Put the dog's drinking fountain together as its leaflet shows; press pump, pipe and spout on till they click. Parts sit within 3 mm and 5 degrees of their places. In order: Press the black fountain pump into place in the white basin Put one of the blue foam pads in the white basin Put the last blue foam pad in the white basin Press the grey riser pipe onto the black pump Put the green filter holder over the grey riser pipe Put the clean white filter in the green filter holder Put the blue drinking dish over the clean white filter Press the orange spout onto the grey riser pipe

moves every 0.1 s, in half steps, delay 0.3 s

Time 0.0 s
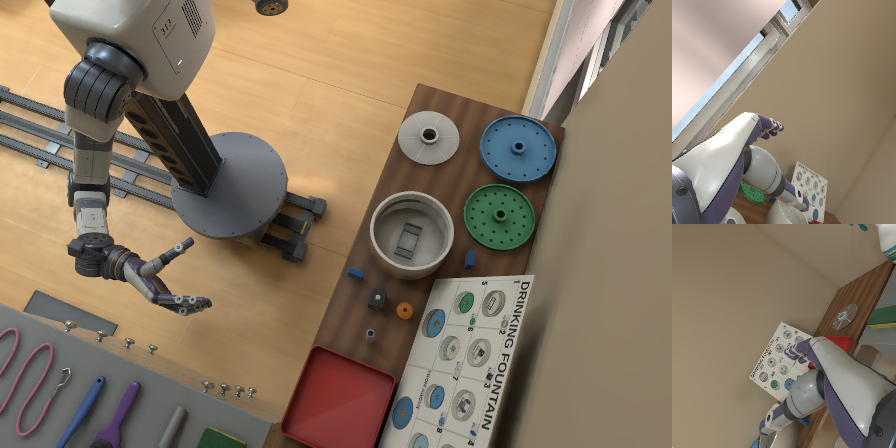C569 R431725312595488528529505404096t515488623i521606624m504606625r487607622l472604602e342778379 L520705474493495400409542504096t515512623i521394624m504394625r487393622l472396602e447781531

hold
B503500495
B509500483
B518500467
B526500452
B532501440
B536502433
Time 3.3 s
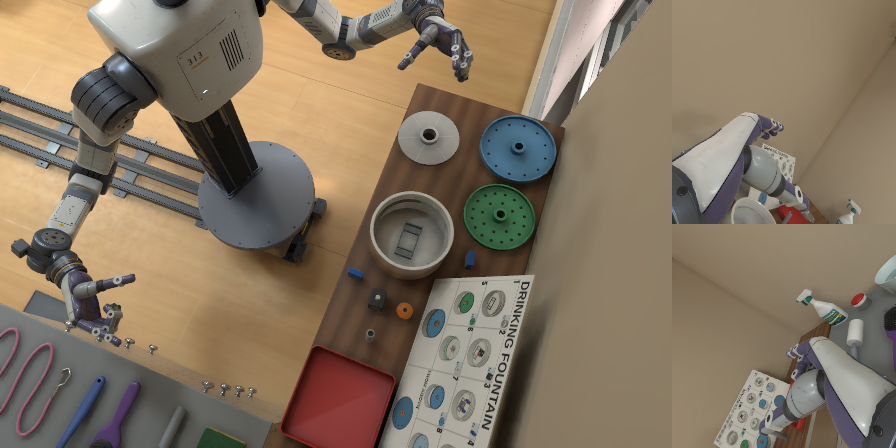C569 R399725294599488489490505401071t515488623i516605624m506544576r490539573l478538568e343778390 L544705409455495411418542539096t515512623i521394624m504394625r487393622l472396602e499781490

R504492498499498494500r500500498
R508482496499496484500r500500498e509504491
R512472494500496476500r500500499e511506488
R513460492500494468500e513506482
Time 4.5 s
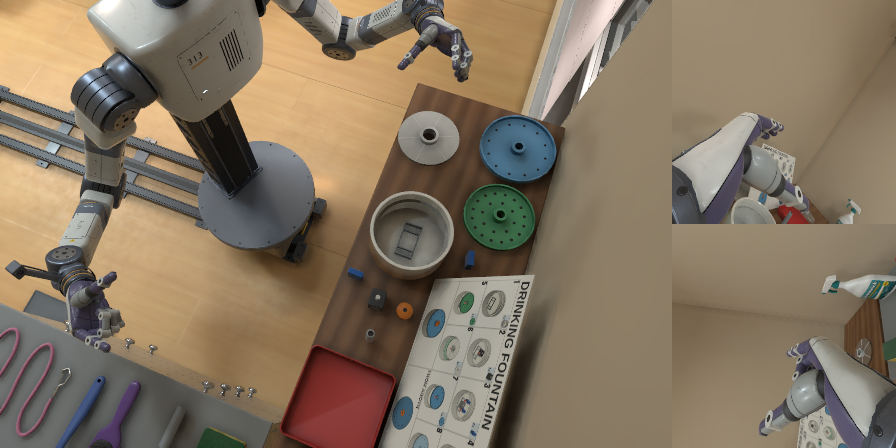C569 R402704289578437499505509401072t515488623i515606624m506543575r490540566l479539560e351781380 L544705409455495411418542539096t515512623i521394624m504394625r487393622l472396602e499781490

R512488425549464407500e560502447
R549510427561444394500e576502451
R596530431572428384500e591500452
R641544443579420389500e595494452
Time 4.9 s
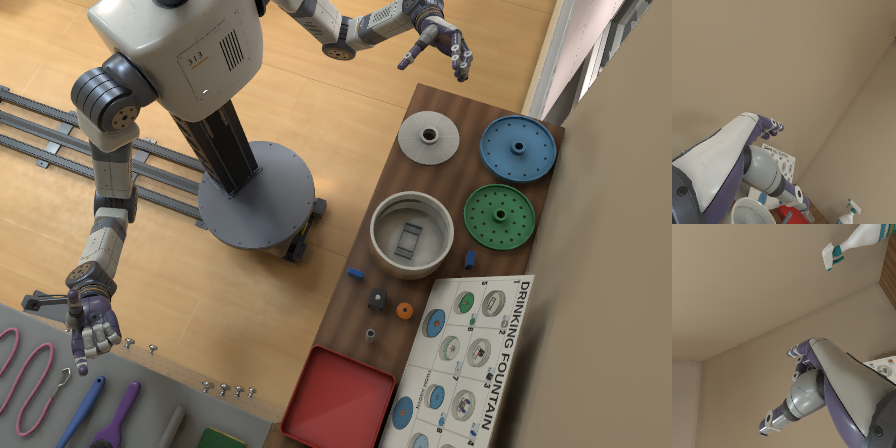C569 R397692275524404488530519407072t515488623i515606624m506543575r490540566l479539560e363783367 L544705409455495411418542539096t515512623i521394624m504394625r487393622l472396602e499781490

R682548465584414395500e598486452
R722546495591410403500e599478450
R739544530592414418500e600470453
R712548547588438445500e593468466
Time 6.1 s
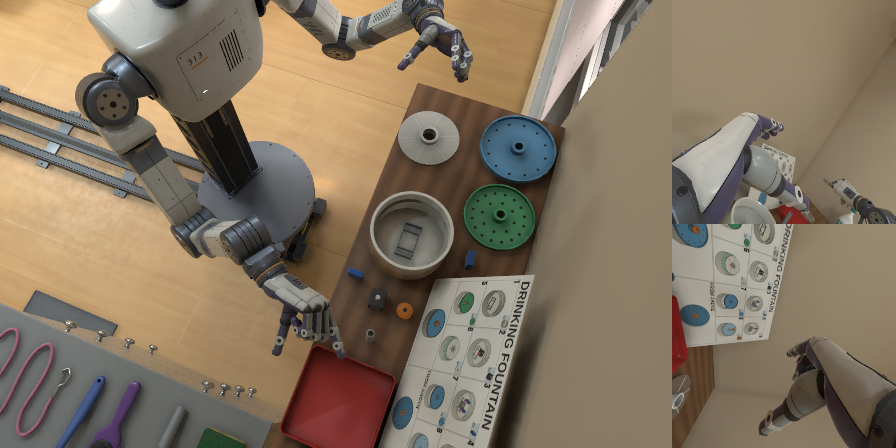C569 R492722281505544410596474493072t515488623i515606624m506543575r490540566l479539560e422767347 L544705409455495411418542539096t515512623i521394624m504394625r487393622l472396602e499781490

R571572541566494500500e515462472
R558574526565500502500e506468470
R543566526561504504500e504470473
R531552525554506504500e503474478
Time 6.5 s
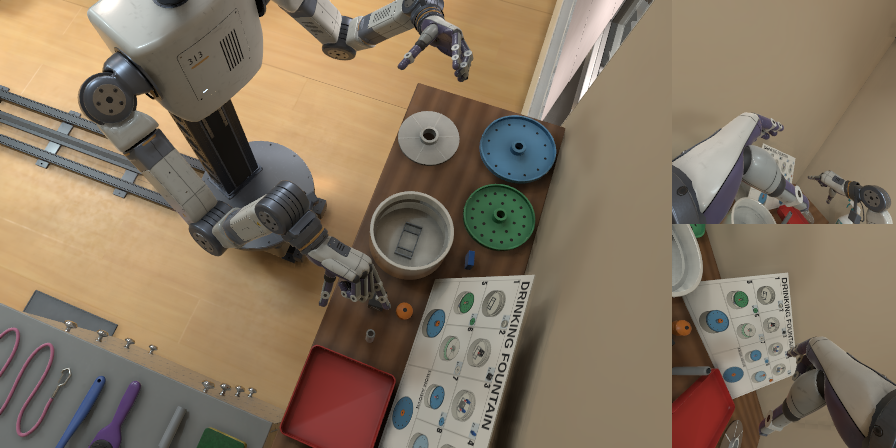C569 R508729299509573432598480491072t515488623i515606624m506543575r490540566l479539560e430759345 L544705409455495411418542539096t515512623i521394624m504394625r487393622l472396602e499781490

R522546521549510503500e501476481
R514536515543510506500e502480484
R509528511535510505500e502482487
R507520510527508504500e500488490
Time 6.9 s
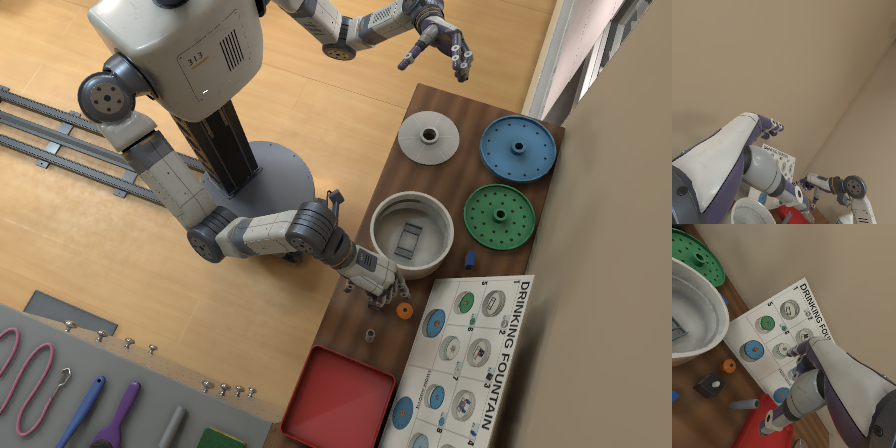C569 R518743306506595469598488481072t515488623i515606624m506543575r490540566l479539560e432753339 L544705409455495411418542539096t515512623i521394624m504394625r487393622l472396602e499781490

R504514508520506502500e500490493
R501508506513504502500e501494496
hold
hold
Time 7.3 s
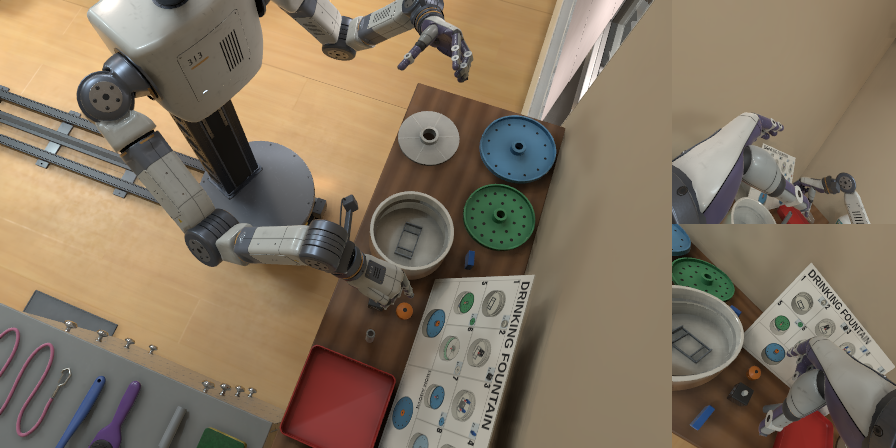C569 R520750310501600494596497473072t515488623i515606624m506543575r490540566l479539560e432749336 L544705409455495411418542539096t515512623i521394624m504394625r487393622l472396602e499781490

hold
R500528500t500508502i500493502e481506489
R500558500t500512501i500489501e463510479
R500582497t500512501i500488501e457520484
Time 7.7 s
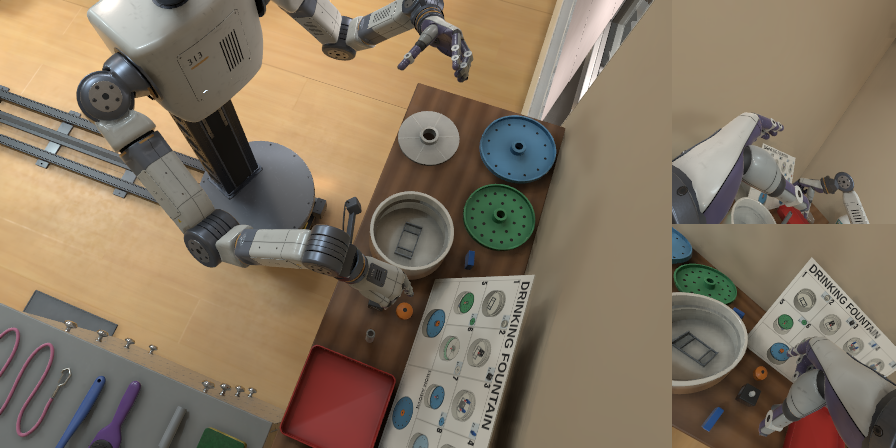C569 R520751311500600500596500471072t515488623i515606624m506543575r490540566l479539560e432748336 L544705409455495411418542539096t515512623i521394624m504394625r487393622l472396602e499781490

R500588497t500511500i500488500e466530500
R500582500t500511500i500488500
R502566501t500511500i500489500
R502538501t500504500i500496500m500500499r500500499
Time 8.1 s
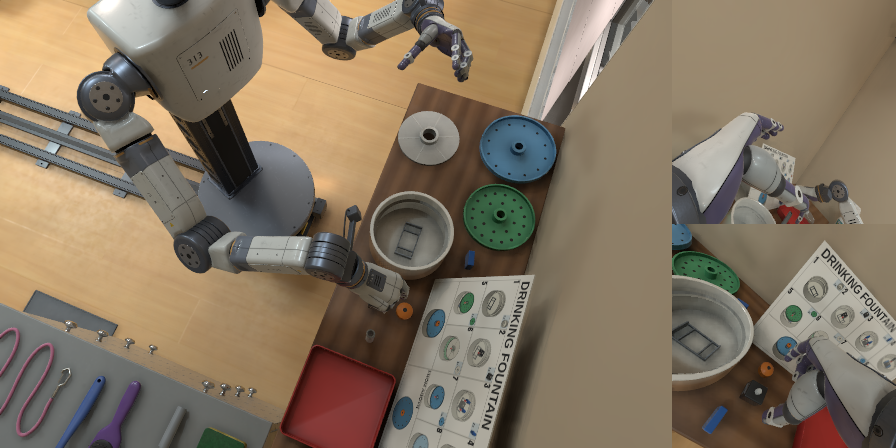C569 R520763310500600500596500471053t515500625i515593625m506543575r490540566l479539560e426750333 L544705409455495411418542539096t515512623i521394624m504394625r487393622l472396602e499781490

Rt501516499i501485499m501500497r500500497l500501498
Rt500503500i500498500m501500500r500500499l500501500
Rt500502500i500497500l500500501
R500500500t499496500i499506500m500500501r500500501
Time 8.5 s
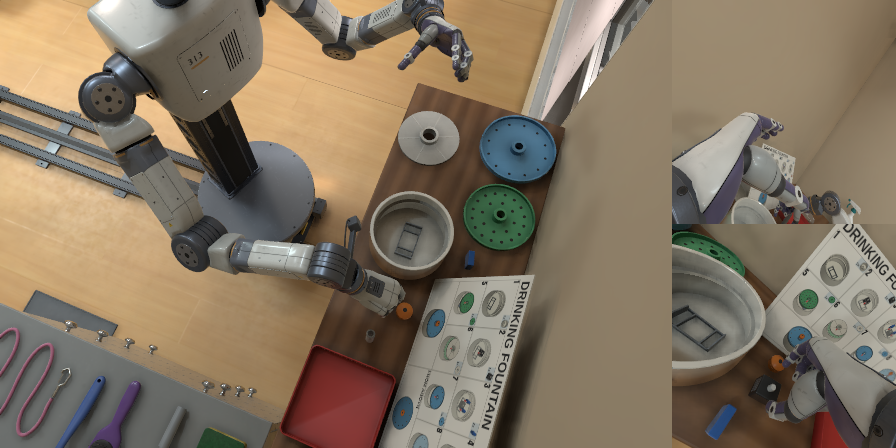C569 R520774310500600500596500471037t515511625i516581625m506543574r490540566l479539559e423756335 L544705409455495411418542539096t515512623i521394624m504394625r487393622l472396602e499781490

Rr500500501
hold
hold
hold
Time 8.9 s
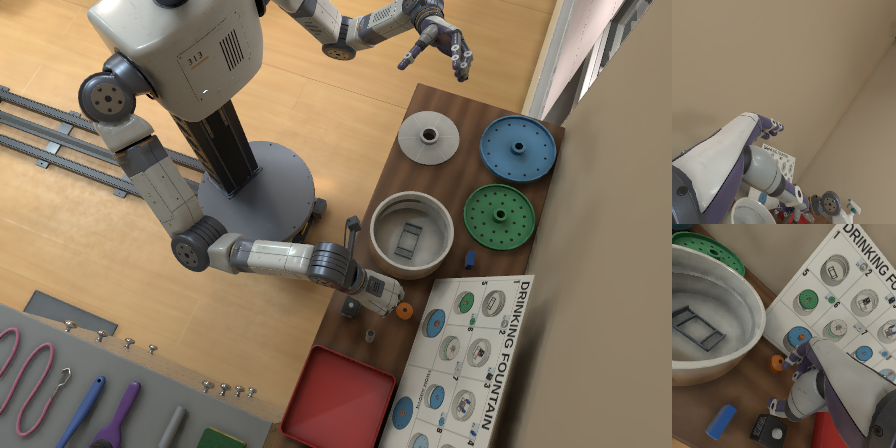C569 R520774310500600500596500471031t515515625i515578625m507543574r490540566l479539560e423756335 L544705409455495411418542539096t515512623i521394624m504394625r487393622l472396602e499781490

R477496494500502500500
R453492484500504500500
R425490474500506500500
R415490471500506500500
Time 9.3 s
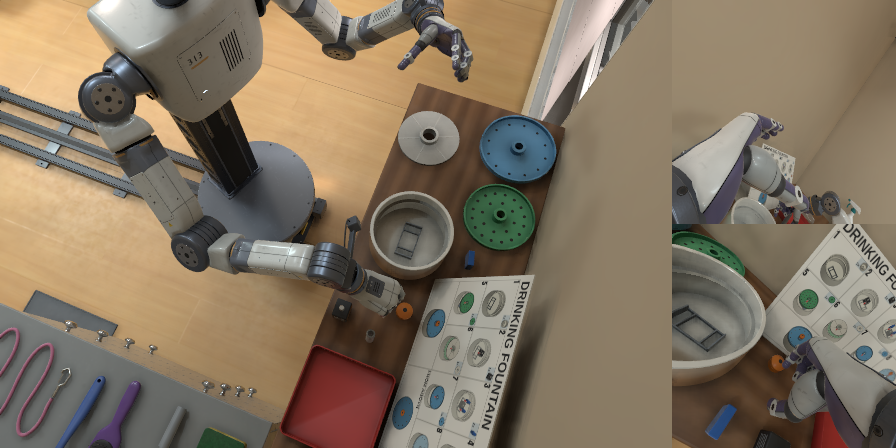C569 R519774310500600500596500470032t515514624i515580625m506543574r490540566l479539560e422756335 L544705409455495411418542539096t515512623i521394624m504394625r487393622l472396602e499781490

R421502476500506500500
R442512481500506500500
R470512491
hold
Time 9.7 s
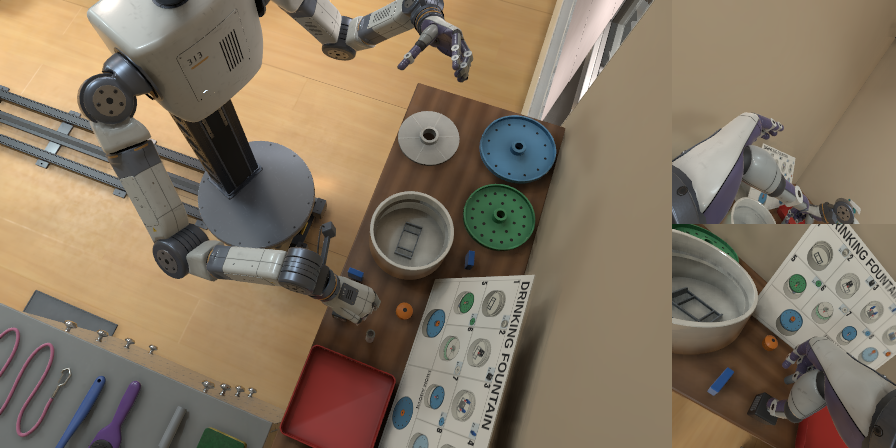C569 R505772305501600499594499467032t515514624i515580625m506543574r490540566l479539560e412759332 L544705409455495411418542539096t515512623i521394624m504394625r487393622l472396602e499781490

R500502500
hold
hold
R500516500502500501500
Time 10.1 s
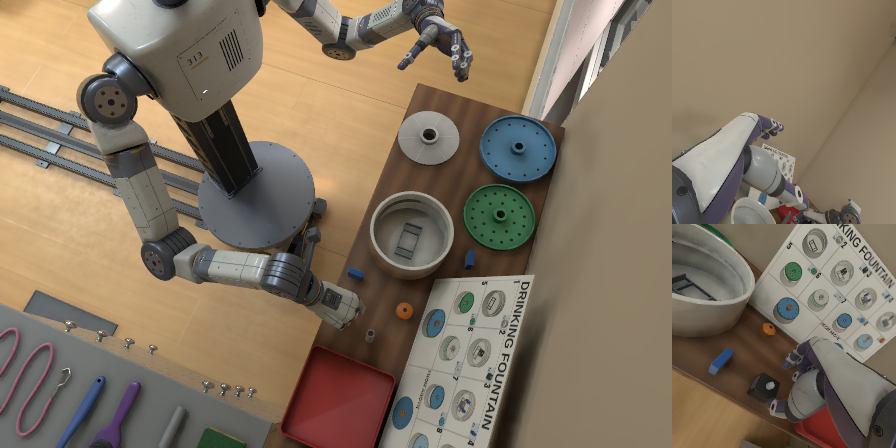C569 R499774304500600499594499465032t515514624i515580625m506543574r490540566l479539560e405761332 L544705409455495411418542539096t515512623i521394624m504394625r487393622l472396602e499781490

R500532500
R500540500
R500538500
R500534500
R500526500
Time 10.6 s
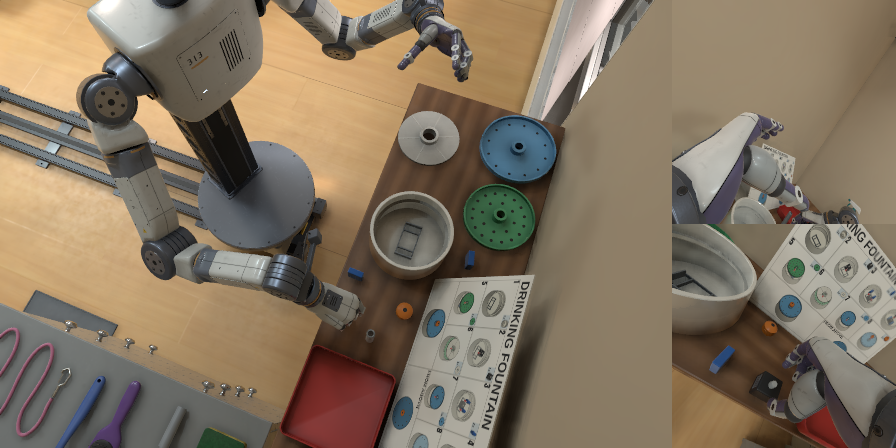C569 R499777304500600500594500465032t515514624i515580625m506543574r490540566l479539560e404762333 L544705409455495411418542539096t515512623i521394624m504394625r487393622l472396602e499781490

R500514500
hold
hold
hold
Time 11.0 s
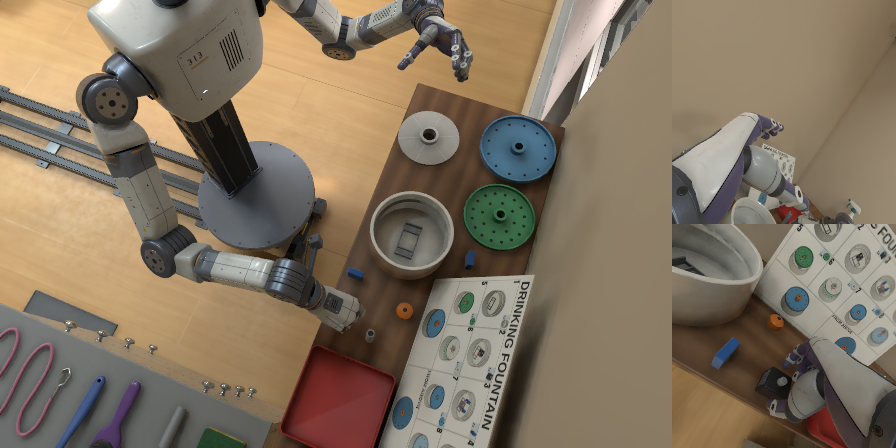C569 R499784304500600500594500465032t515514624i515580625m506543574r490540566l479539560e403764334 L544705409455495411418542539096t515512623i521394624m504394625r487393622l472396602e499781490

Rt500513500i500488500
hold
Rt500512500i500488500
Rt500502499i500498499l500500499
Rt501509498i502491498m500500498r500501498l500500498
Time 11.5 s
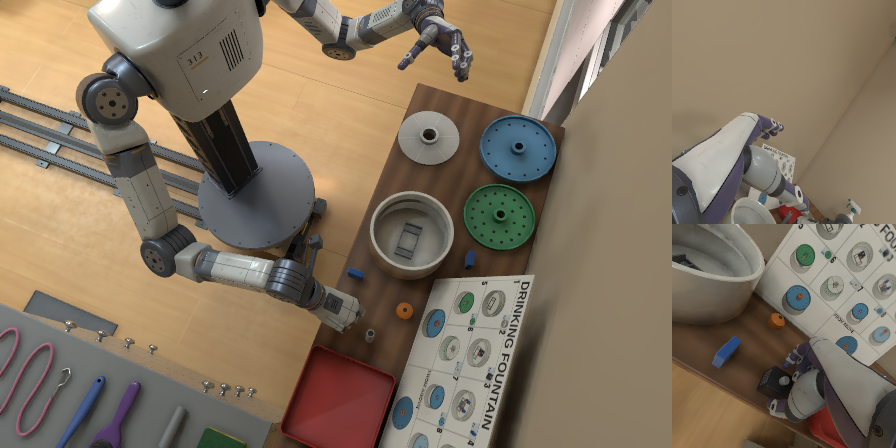C569 R499785304500600500594500465023t515520625i515574625m506543574r490540566l479539560e403765335 L544705409455495411418542539096t515512623i521394624m504394625r487393622l472396602e499781490

Rt502516495i503484495m500500497r500500497l501500497
Rt502519495i503482495m500500497r500500497
Rt502519495i502480495m500500497r500500497l501501497
R500488500m500500497r500500497
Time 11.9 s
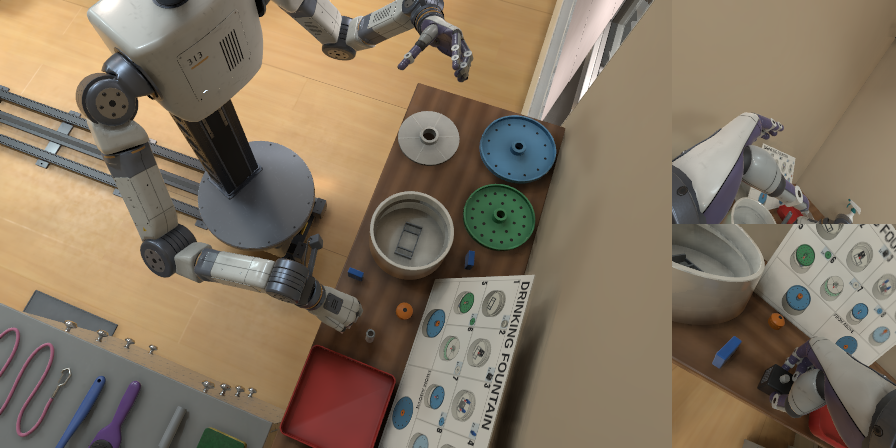C569 R499785304500600500594500465018t515523624i515571625m507543574r490540566l478539559e403765335 L544705409455495411418542539096t515512623i521394624m504394625r487393622l472396602e499781490

R500466500m500500497r500500497l500500498
R503438502m500500497r500500497l500500498
R509412509
R510420510t502520495m500500497r500501497l500501498
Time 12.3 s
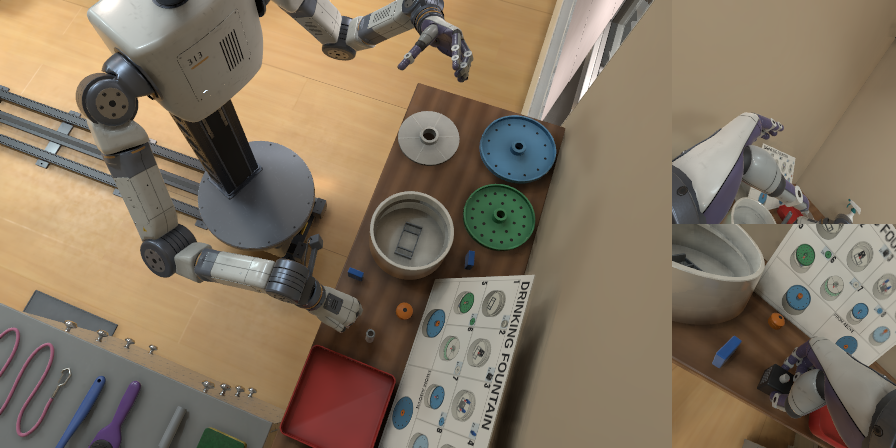C569 R499783304500600500594500465017t515524624i516570625m507543569r490540561l479540555e403764334 L544705409455495411418542539096t515512623i521394624m504394625r487393622l472396602e499781490

R505456506
hold
Rm500501498r500501499l500501498
hold
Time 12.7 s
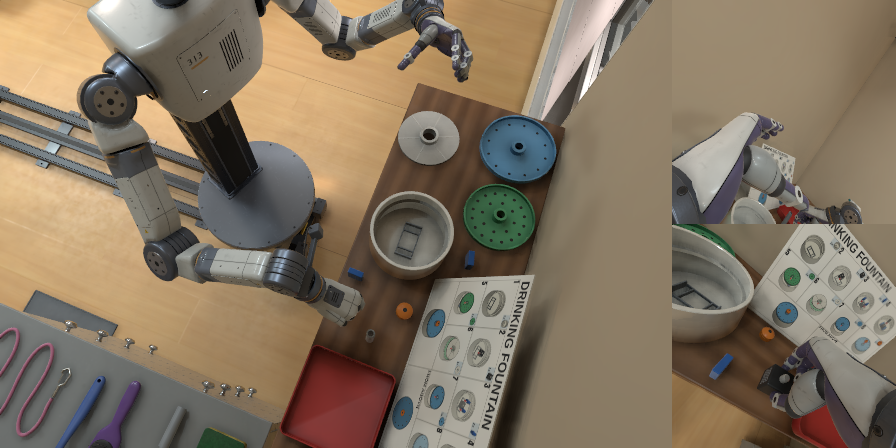C569 R500769305500600500594500465017t515524624i516570625m507543566r490540559l479540553e407760331 L544705409455495411418542539096t515512623i521394624m504394625r487393622l472396602e499781490

R504498505
R528482530500502500500m500501499r499501499
R553466557
R570456574
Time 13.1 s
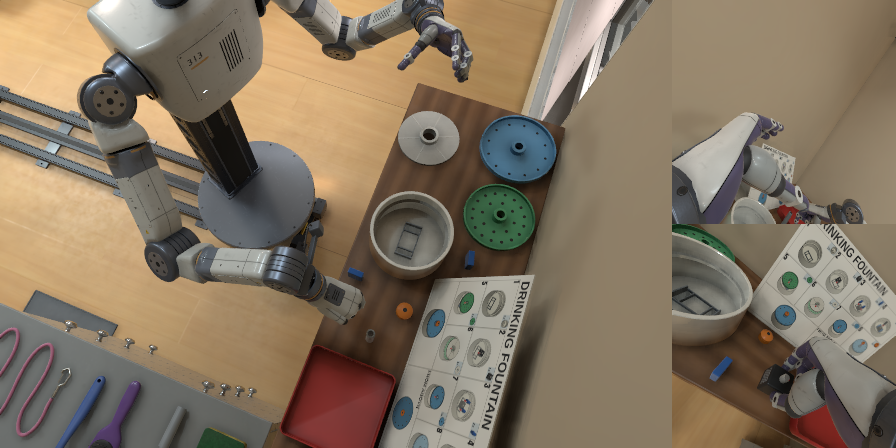C569 R500768305500600500594500465017t515524624i516570625m507544563r490542557l478542551e408759331 L544705409455495411418542539096t515512623i521394624m504394625r487393622l472396602e499781490

R574454582
R576452583e573464515
R574454579501500498500e563444498
R574454579e557428489
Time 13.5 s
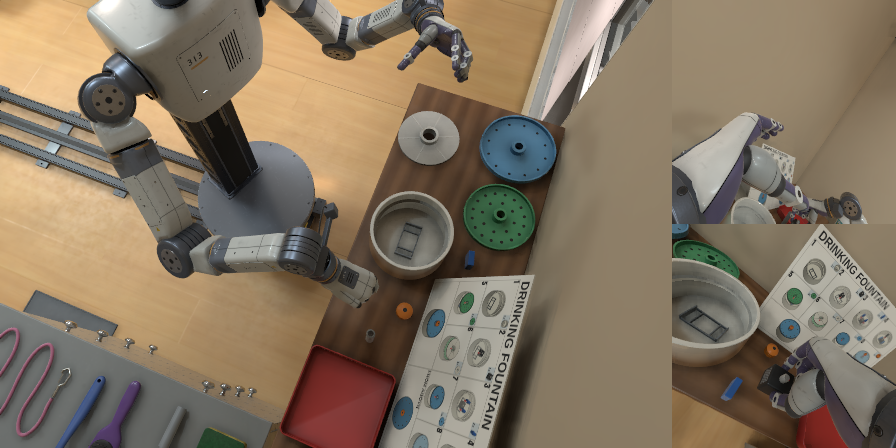C569 R511761317500600500593500464018t515524624i516570625m507545562r490542556l478542551e421755334 L544705409455495411418542539096t515512623i521394624m504394625r487393622l472396602e499781490

R574462579501502498500e559434500
R571492580e559464524
R564530572
R544570548
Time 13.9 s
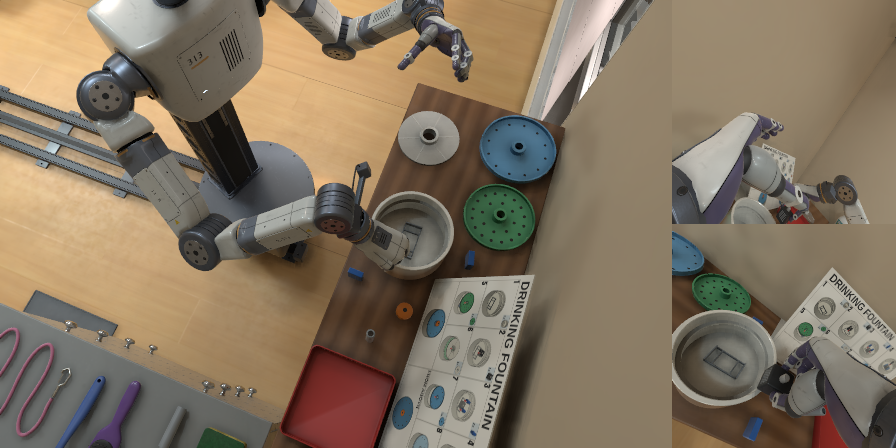C569 R525753331500600500593500464018t515524624i516570625m507545562r490542556l478542551e431746334 L544705409455495411418542539096t515512623i521394624m504394625r487393622l472396602e499781490

R521596522
R504602505503502500500
R500588500
R500568500
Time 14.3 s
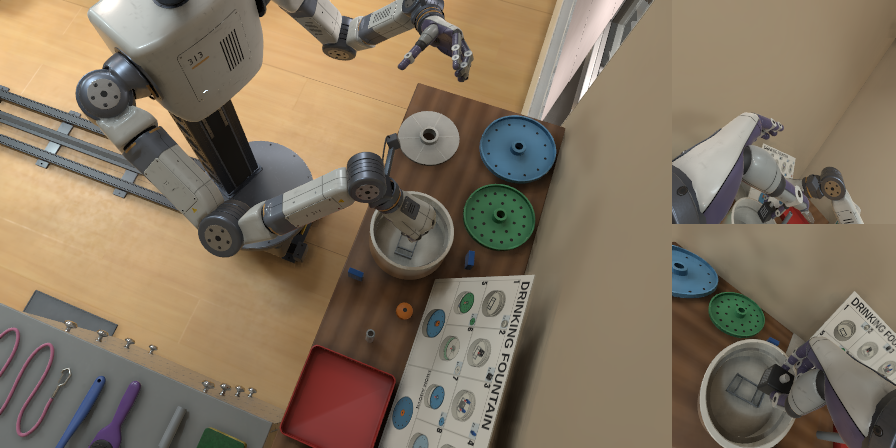C569 R538760346500600501593500463018t515525624i516570625m507545562r490542556l478542551e440746341 L544705409455495411418542539096t515512623i521394624m504394625r487393622l472396602e499781490

R500548500
R500526500
R498510499
hold
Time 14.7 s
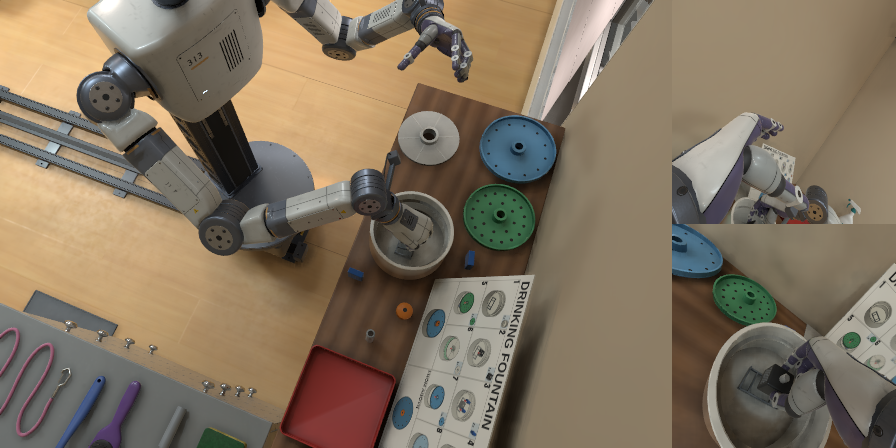C569 R539777346500600502593500462018t515525624i516570625m507545562r490542556l478542551e437752344 L544705409455495411418542539096t515512623i521394624m504394625r487393622l472396602e499781490

hold
hold
R499502502500500497500
R498504503498500496500
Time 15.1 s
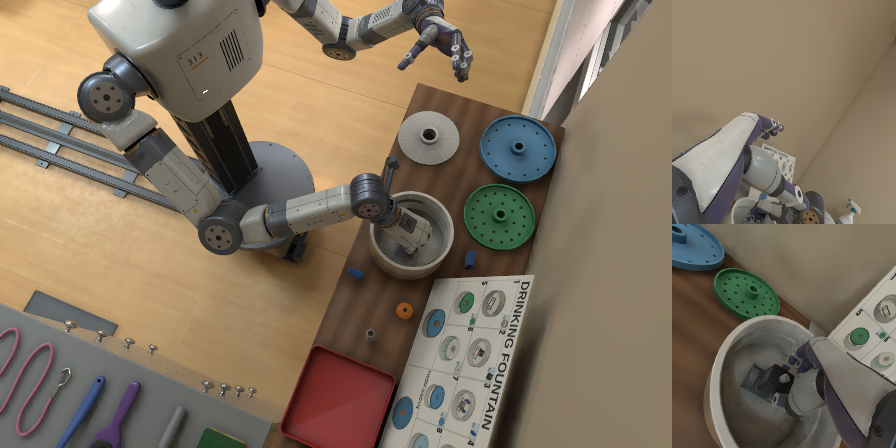C569 R539780346500600502593500462018t515525624i516570625m507545562r490542556l478542551e436753344 L544705409455495411418542539096t515512623i521394624m504394625r487393622l472396602e499781490

R499508502
R500508500
R500510500
R499510502
hold
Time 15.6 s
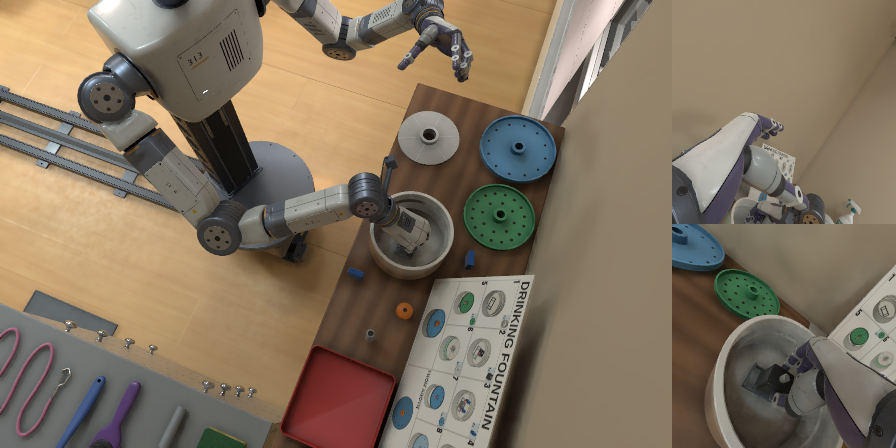C569 R539781346502600501593498462018t515525624i516570625m507545562r490542556l478542551e435754344 L544705409455495411418542539096t515512623i521394624m504394625r487393622l472396602e499781490

hold
R501500498
hold
hold
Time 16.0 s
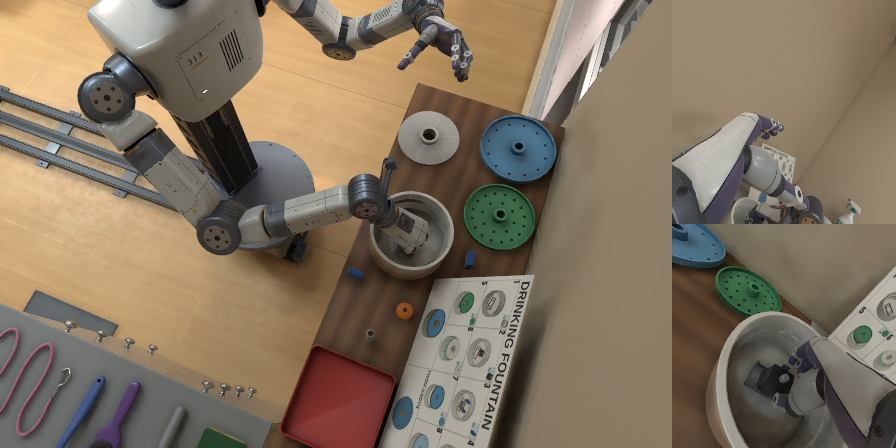C569 R538782346502600501593498462018t515524624i516570625m507545562r490542556l478542551e435755344 L544705409455495411418542539096t515512623i521394624m504394625r487393622l472396602e499781490

R500502500
R500508500
R500510500
R500512500
hold
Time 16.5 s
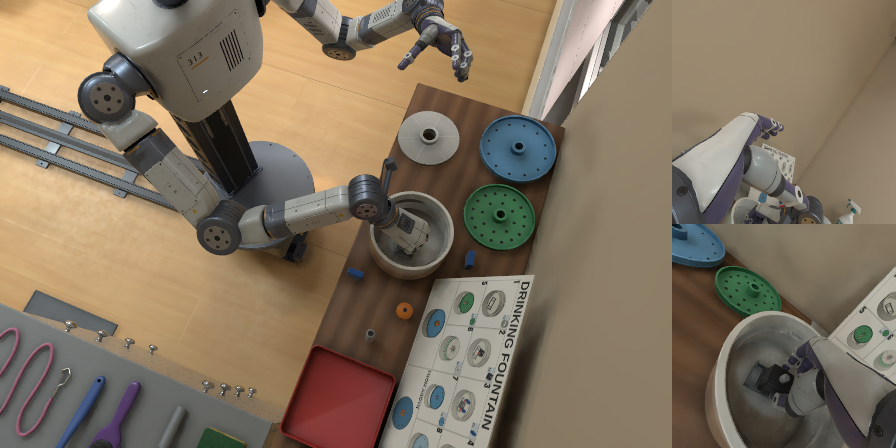C569 R538782346502600501593498462018t515524624i516570625m507545562r490542556l478542551e435755344 L544705409455495411418542539096t515512623i521394624m504394625r487393622l472396602e499781490

hold
hold
R500504500
R500500500
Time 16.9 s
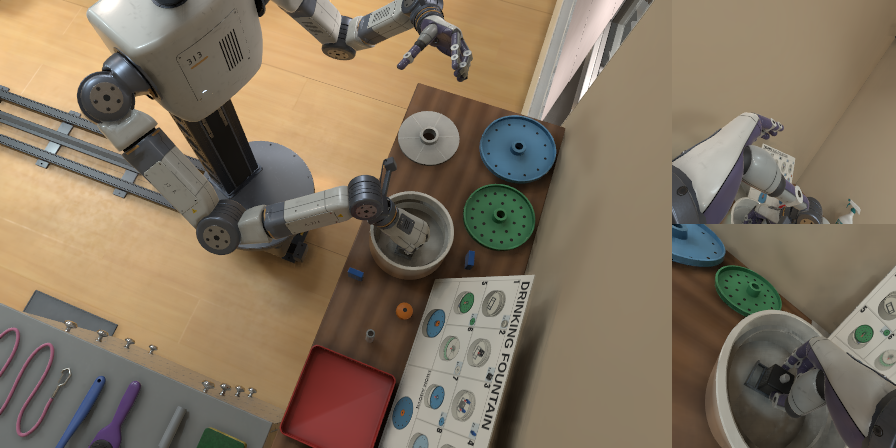C569 R538783346502600501593498462018t515524624i515570625m507545562r490542556l478542551e435755344 L543705409455495411418542539096t515512623i521394624m504394625r487393622l472396602e499781490

R500496500
R500494500
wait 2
R500498500t501510498i501490498
R500500500t500501500i500499500
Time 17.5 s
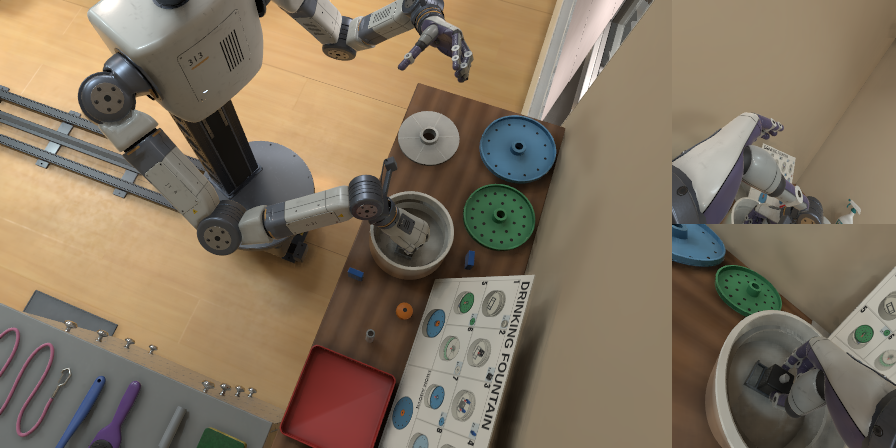C569 R538783346502600501593498462019t515524624i515570626m507545562r490542556l478542551e435755344 L544705409455495411418542539096t515512623i521394624m504394625r487393622l472396602e499781490

Rt500498500i500502500
R500498500t500496500i500504500
R500476500t500490500i500510500m500499503r500499502l500499501
R498450499503500500500m500499506r501497503l501498505e508478486
R489426492506500499500t500494500i500505500r500499506l500499504
R474416481506500499500m500500506r500499504l501498504
R453422466506500499500m500500506r500500503l501499504
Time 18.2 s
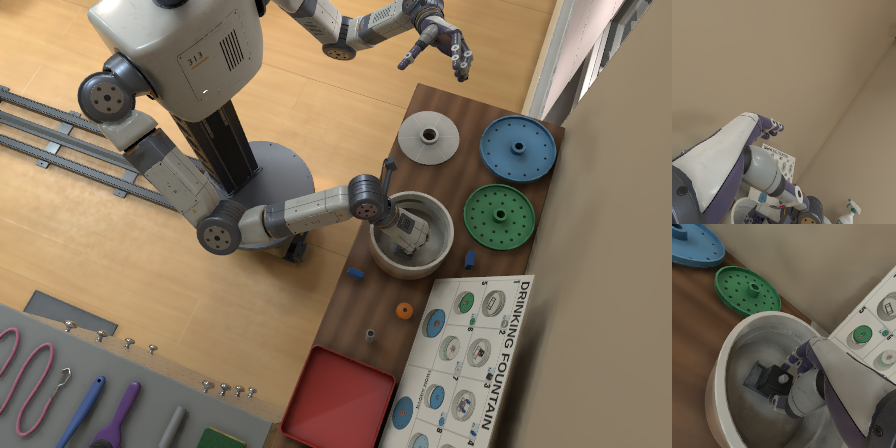C569 R538781346502600501593498462026t515519625i515575626m507545563r490542556l478541551e435755344 L544705409455495411418542539096t515512623i521394624m504394625r487393622l472396602e499781490

R436436455506500499500r500500502l501499504
R423456446506502499500t500501500r500500502
R417470441506502499500m500500501r500500502
R414492439506500499500r500500502
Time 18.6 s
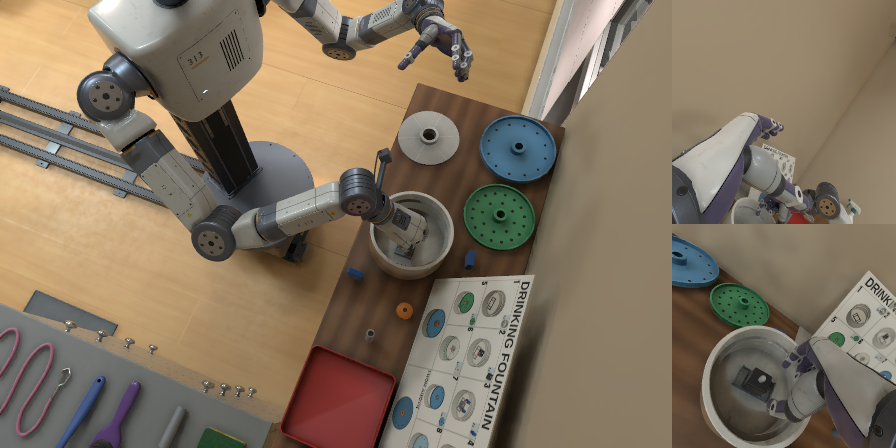C569 R533765343504600504593498462034t515513625i515580626m507544571r490540562l479539556e433750338 L544705409455495411418542539096t515512623i521394624m504394625r487393622l472396602e499781490

R418514442507500500500r500500502
R438546456
R459572471506500499500
R480580486506500499500
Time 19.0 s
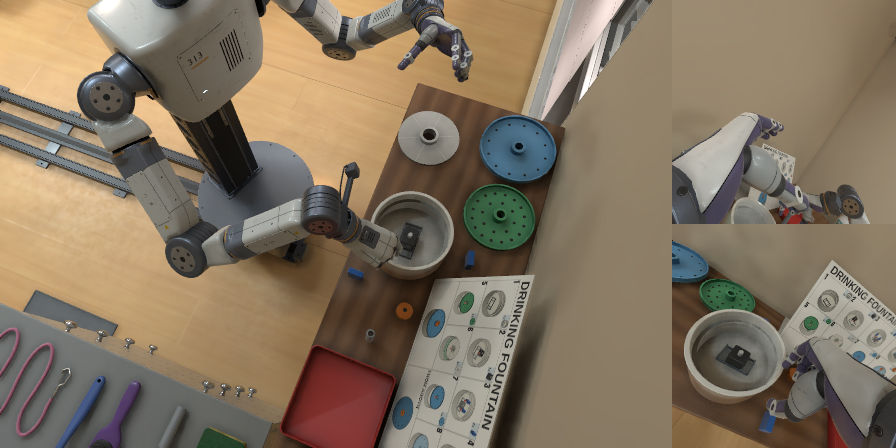C569 R514759330505600508592498461033t515514625i515580626m507544574r490540565l479539559e415753329 L544705409455495411418542539096t515512623i521394624m504394625r487393622l472396602e499781490

R495566494
R501538498
hold
hold
